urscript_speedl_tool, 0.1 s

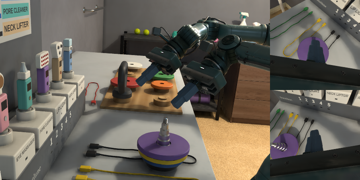R 33 252 886, -68 63 -37, -49 -2 87, 0. L 122 257 726, -68 63 -38, -50 -2 87, 0. Base. Camera 434, 2 30 95, 100 -6 0

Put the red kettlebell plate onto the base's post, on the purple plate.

speedl(in_tool([0.044, 0.176, -0.044, 0.44, 0.04, -0.35]), a=5) # right
rq_move(254) # right
speedl(in_tool([-0.026, 0.187, -0.122, 0.43, 0.00, -0.36]), a=5) # left
rq_move(255) # left
set_base([0.000, 0.000, 0.00])
